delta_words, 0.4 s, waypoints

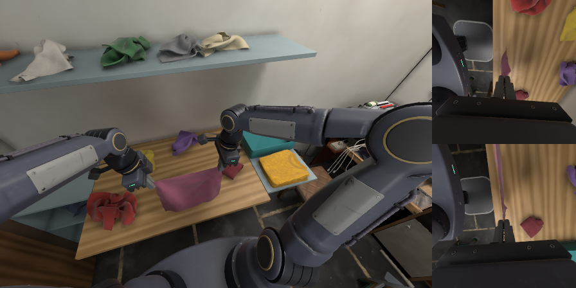R 18 490 338, -17 98 -4, -27 0 96, 2. L -223 491 266, 17 98 5, -28 0 96, 2. Base. Camera 1573, 0 73 68, 100 0 0

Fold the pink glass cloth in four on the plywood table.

R right 12 down 2 near 49 tipnear 6 tipright 2 close 2 L right 13 down 2 near 47 tipnear 6 tipright 2 close 2 B500500500
